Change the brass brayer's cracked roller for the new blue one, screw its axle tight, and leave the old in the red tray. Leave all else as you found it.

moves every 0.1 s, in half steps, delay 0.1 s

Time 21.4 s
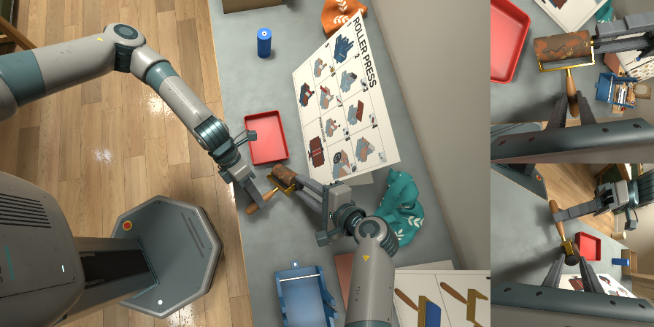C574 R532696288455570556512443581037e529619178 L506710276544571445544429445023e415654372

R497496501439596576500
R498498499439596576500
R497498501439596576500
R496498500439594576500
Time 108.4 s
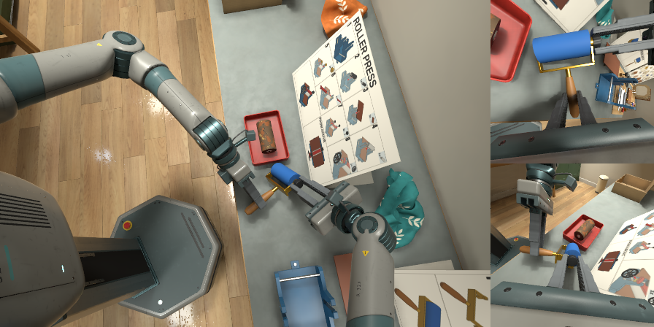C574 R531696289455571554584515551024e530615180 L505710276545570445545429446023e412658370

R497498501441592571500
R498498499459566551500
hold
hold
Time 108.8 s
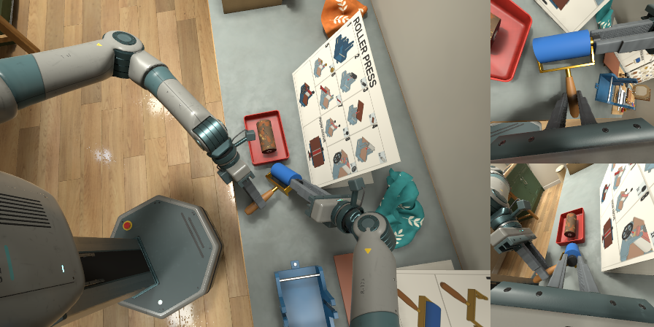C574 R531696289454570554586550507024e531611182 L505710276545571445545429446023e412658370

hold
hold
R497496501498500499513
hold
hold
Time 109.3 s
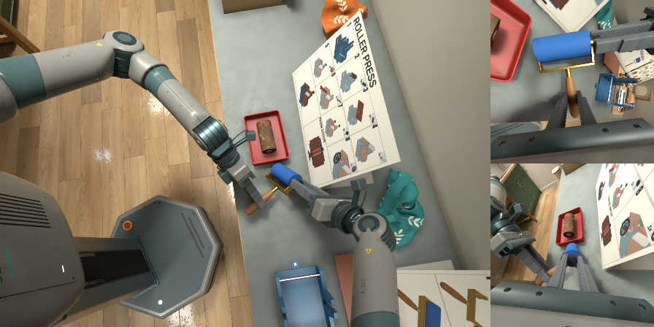C574 R531696289455570554585552504029e531610182 L505710276545570445545429446023e412658370

R496498500500500500500
R496498500505496496500
R496498500520468475500
R498498499539438453500
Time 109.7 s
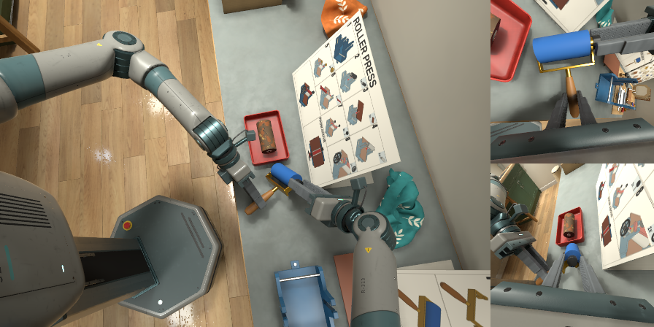C574 R531696289455571554586551506037e531610182 L505710276545571445545429446023e412658370

R498498499553416435500
R498500499559408428500
R498498499562404427500
R498498499563404425500
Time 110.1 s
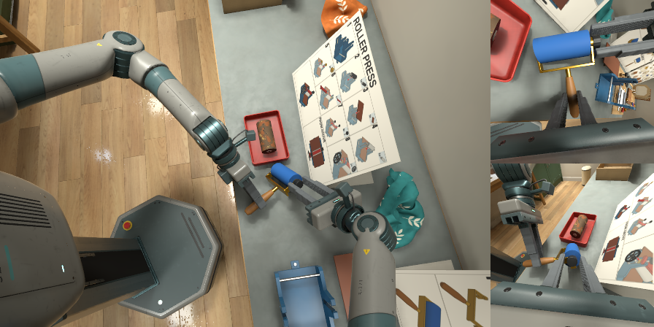C574 R531696289455571554585516550037e530615180 L505710276545571445545429446023e412658370

R497498501563404425500
R497498501561404424500
R496498500561404424500
R497498501560404426500
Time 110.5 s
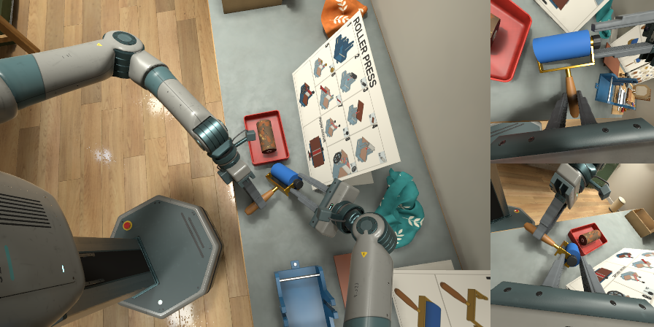C574 R531696289455571555540461583037e528621178 L505710276545571445545429446023e412658370

R496498500560404426500
R497498501562404427500
R497498501563402425500
R498498499563402425500
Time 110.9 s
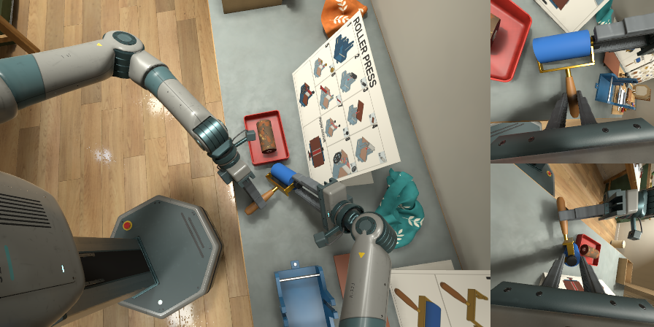C574 R531696289455571554462430560037e526628177 L505710276545571445545429446023e412658370

R497498501561404424500
R496498500560404426500e493520505
R497496501560404426500
R497496501562404427500
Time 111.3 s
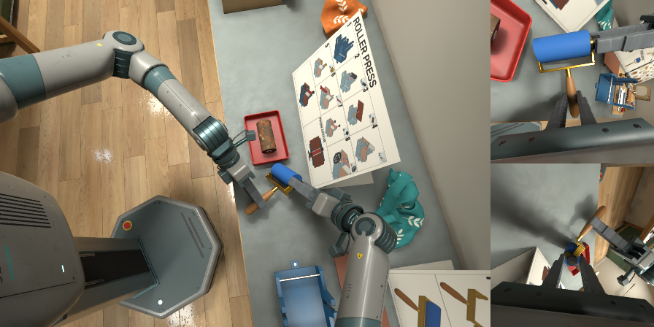C574 R531696289455571554415447499037e525632177 L505710276545571445545429446023e412658370

R498498499562402427500
R498498499563402425500
R497498501561404424500
R497498501561404424500
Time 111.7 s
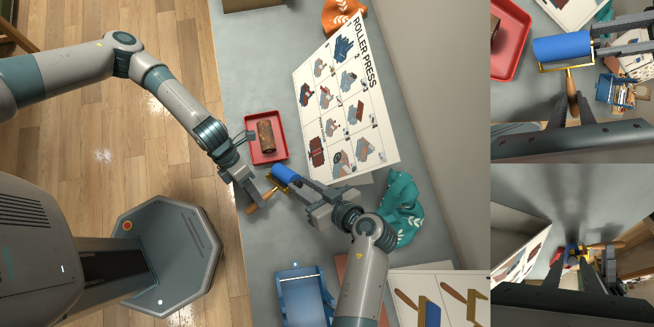C574 R531696289454571554417489445037e523635177 L505710276545571445545429446023e412658370

R496498500560404426500
R496498498560402426500
R498498499560402426500
R497498501559408429500
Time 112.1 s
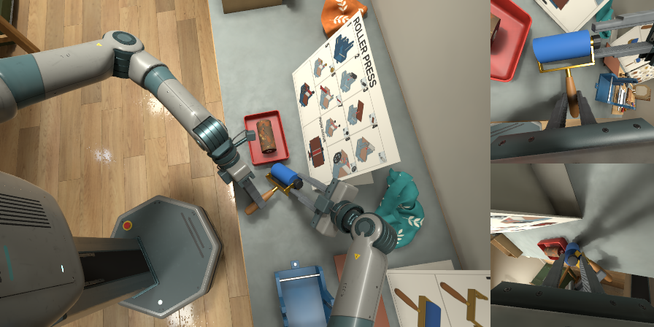C574 R531696289455571554474548416037e521640177 L505710276545571445545429446023e412658370

R497498501543434450500
hold
R497496501507488490500
hold
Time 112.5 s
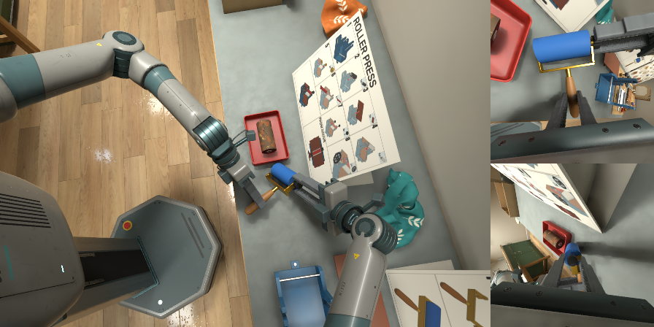C574 R531696289454570554518567428037e521641178 L505710276545571445545429446023e412658370

hold
R498498499500500500463
hold
hold
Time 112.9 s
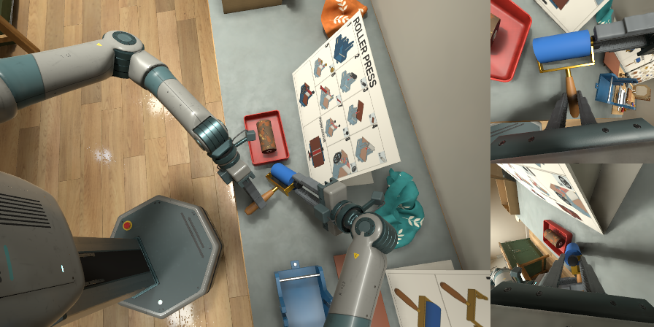C574 R531696289454571554520567429025e521641178 L505710276545571445545429446023e412658370

hold
R497496501496506503500
R497496501480532524500e505488503
R497498501460564549500
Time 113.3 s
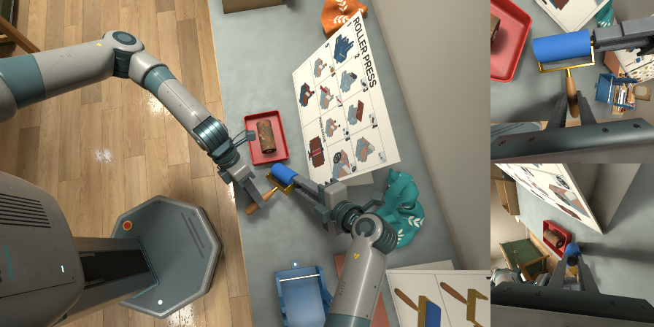C574 R531696289455571554514566426024e521641178 L505710276545570445545429446023e412658370

R497498501444588565500
R498498499438596573500
R498498499437598575500
R497496501437598575500
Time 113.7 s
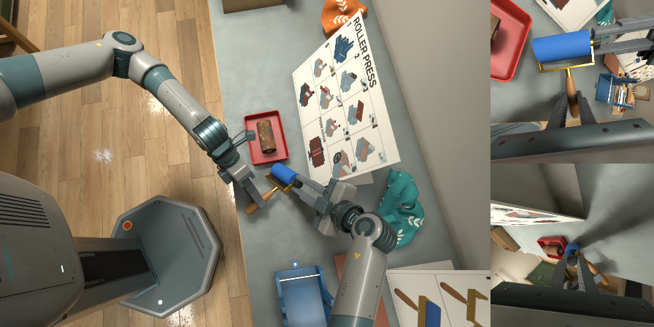C574 R531696289455571554450530419024e522637177 L505710276545570445545429446023e412658370

R498498499437600575500
R497496501437600575500
R498498499439600576500
R497498501439600576500e511476506
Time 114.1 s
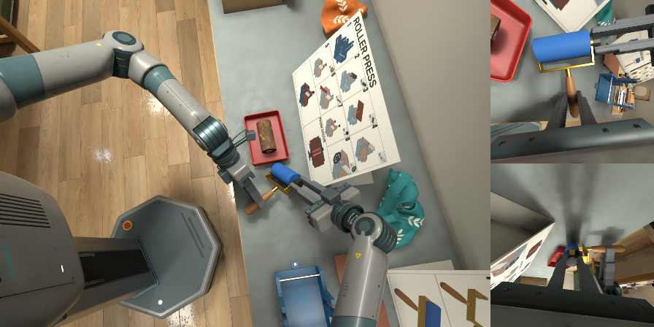C574 R531696289455571554412474460024e524634177 L505710276545570445545429446023e412658370

R498498499437598575500
R497496501437598575500
R497496501437598575500
R497496501437600575500
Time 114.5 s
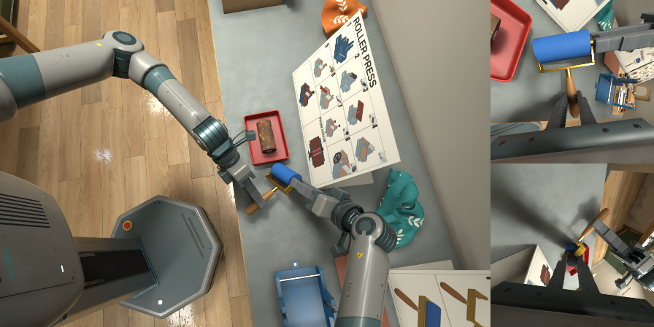C574 R531696289455571554424437519024e525631177 L506710276545571445545429446023e412658370

R497496501436600577500
R497498501438600578500
R497498501439600576500
R497498501437598575500
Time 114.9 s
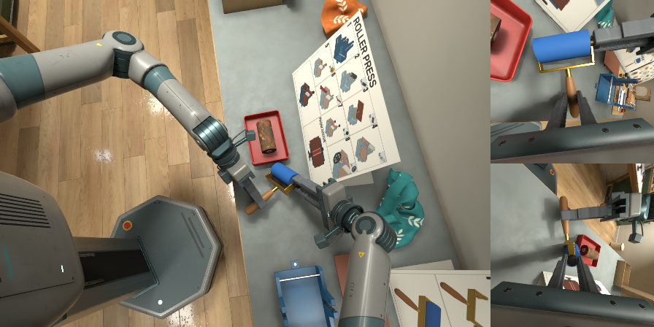C574 R531696289454571554492436577024e527626178 L505710276545571446545429446023e412658370

R497496501437598575500e511466513
R497496501437598575500
R497496501442592569500
R497496501448582563500
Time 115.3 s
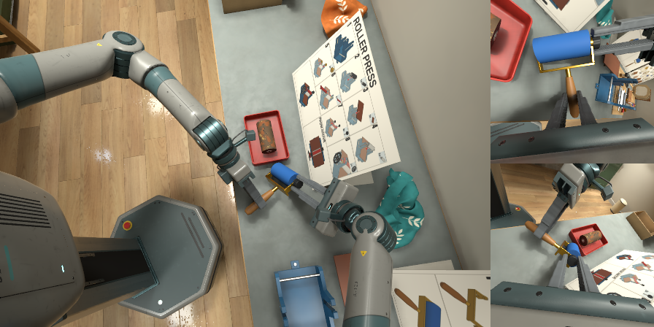C574 R531696289454571554558478578024e529620179 L505710276545571446545429446023e412658370

R497498501453576559500
R497498501455570553500
R498498499468550538500
R498498499482528520500
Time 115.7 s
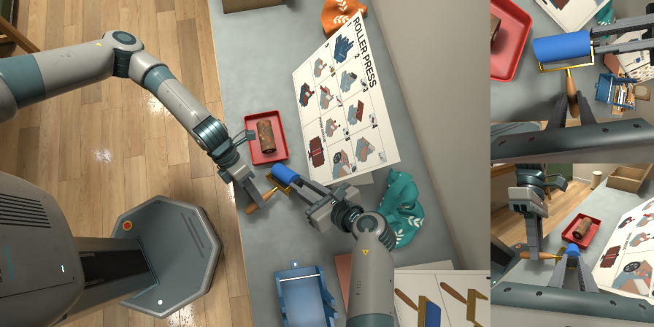C574 R531696289454571554584514552025e529617180 L505710276545571445545429446023e412658370

hold
hold
hold
hold
R496498500499502502526
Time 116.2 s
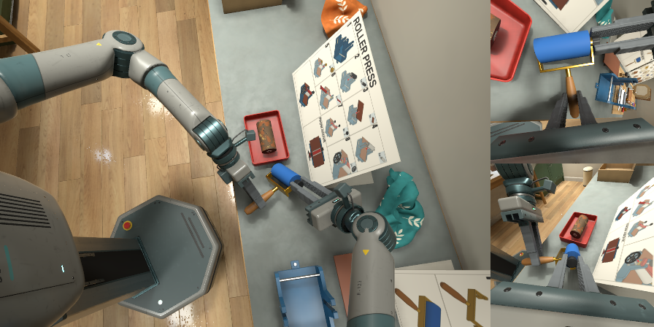C574 R531696289455571554587521546024e530615180 L505710276545571446545429445023e412658370

hold
hold
hold
R506484489
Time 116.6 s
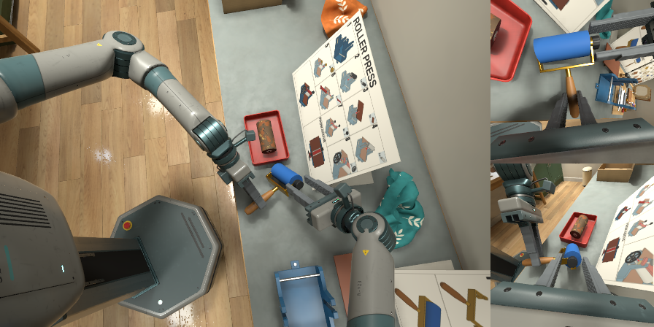C574 R531696289455571554587521545050e530615180 L505710276545571446545429445023e412658370

R522460468
R537440440 L500492496500504500500
R541436411 L506486489500510500500
R538446387 L512482482501518498500
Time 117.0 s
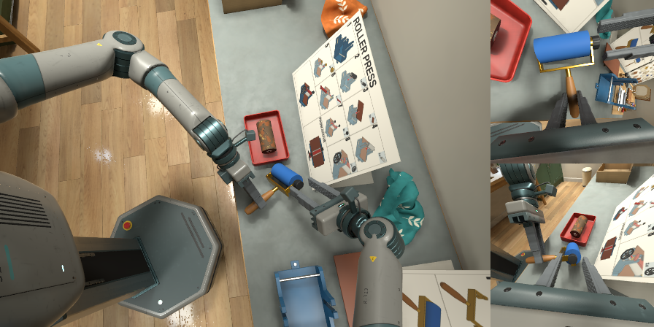C574 R534691285455571554587521545050e530612176 L505710276545571445545429445023e412658370

R534456373 L520482476501524498500
R532462369 L524484472501530498500
R530466368 L530488469501534498500
R528466372 L535490469502538496500
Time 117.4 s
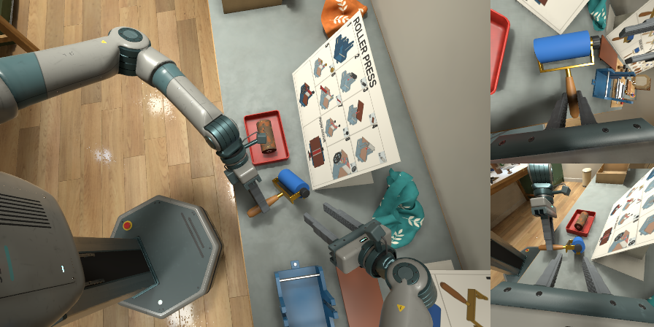C574 R542683262455571555587521544050e525607156 L509707271535571439536429439023e423652368

R524470379e473480431 L535494469502538496500
R522472396 L537498470504538497500
R516478415 L537504470510536499500
R510484444 L534514471518532501500
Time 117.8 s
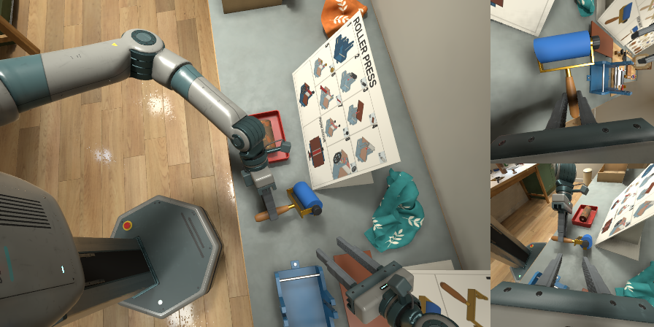C574 R546679244455570555587521544050e522604147 L515707267522571433523430433023e432649362

R504490468 L529522472530526500500
R499494488 L520524476536518501500e577456437
L509522482541510499500e571448445
L502518488546504500500
